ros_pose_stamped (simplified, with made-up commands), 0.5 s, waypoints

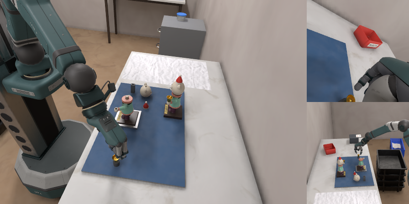R 586 -321 71, 0 0 -100, 84 -54 0, 22, tips 15 21 124, 15 72 125, 6 44 74. Camera 733 -616 554, -12 74 -66, 97 23 7
pose: {position: {x: 0.5857, y: -0.3214, z: 0.0715}, orientation: {x: -0.879, y: -0.477, z: 0.000, w: 0.002}}
gripper: {position: 0.0217}
thumb: {thumb_x: 0.0149, thumb_y: 0.0208, thumb_z: 0.1244}
index: {index_x: 0.0152, index_y: 0.0715, index_z: 0.1252}
middle: {middle_x: 0.0061, middle_y: 0.0436, middle_z: 0.0743}

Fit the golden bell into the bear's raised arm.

pose: {position: {x: 0.5858, y: -0.3298, z: 0.0660}, orientation: {x: -0.880, y: -0.475, z: 0.001, w: 0.001}}
gripper: {position: 0.0181}
thumb: {thumb_x: 0.0150, thumb_y: 0.0241, thumb_z: 0.1244}
index: {index_x: 0.0153, index_y: 0.0711, index_z: 0.1253}
middle: {middle_x: 0.0062, middle_y: 0.0436, middle_z: 0.0751}
